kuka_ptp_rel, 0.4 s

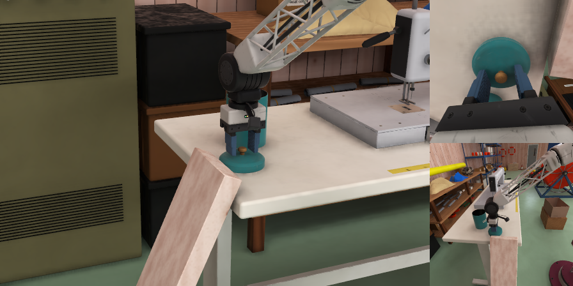R joints -7 18 21 88 0 54 7, 900 106 44, 0 0 -100, 0 100 0, 46. Camera -476 758 620, 86 -36 -35, -39 -92 1

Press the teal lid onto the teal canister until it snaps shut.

GRIP(6.2)
